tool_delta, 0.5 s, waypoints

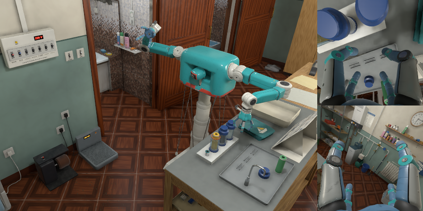R -83 550 1844, -32 7 -94, -89 33 33, 126, tips 0 -73 123, 72 0 123, 0 72 123, -72 0 123. L 561 987 1363, -1 100 1, 34 -1 94, 68, tips 0 40 123, 41 0 123, 0 -41 123, -40 0 123. Base. Camera 1996, 1 52 85, 100 -2 0

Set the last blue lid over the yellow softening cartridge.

R501500500500500500500m500500500 L475501505500499493501t500501500i500500500m500500500r500500500 B500500500
